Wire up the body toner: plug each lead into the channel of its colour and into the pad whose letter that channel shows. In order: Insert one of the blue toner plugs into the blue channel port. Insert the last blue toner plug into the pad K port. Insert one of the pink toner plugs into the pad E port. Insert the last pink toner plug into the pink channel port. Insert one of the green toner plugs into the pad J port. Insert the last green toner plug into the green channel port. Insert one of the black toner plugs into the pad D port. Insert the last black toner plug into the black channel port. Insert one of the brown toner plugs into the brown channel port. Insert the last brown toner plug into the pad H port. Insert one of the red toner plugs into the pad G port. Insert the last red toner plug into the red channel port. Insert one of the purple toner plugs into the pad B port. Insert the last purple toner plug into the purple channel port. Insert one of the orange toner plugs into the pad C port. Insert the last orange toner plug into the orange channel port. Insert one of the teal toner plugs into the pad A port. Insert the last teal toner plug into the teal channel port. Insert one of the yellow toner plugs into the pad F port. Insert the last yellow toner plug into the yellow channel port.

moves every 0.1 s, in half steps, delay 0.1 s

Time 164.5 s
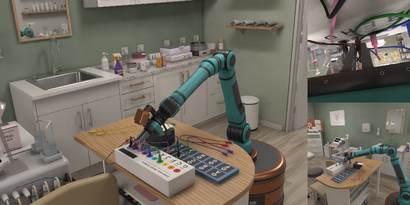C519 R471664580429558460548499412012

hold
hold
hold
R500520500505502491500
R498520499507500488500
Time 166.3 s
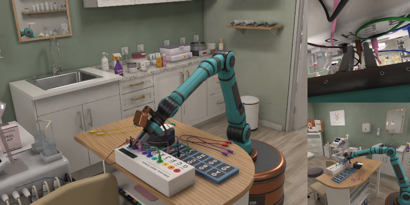C519 R471666580431562462548500412021

hold
R507490504
R521474512501500498500
R534452521503496495500
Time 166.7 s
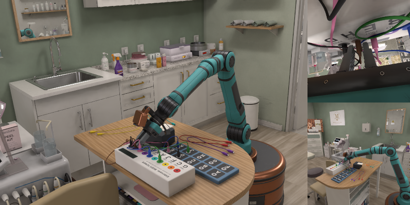C519 R471665580432563462548500412020

R536436531510488485500
R526432535516478475500
R511444545524468465509
R493468566531458456500
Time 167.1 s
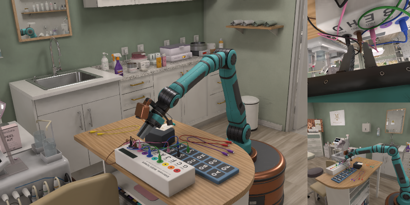C519 R475657584439570462553501415020

R477490593540450450500
R465508618546444447500
R457520634554440449500
R453524644558440453500
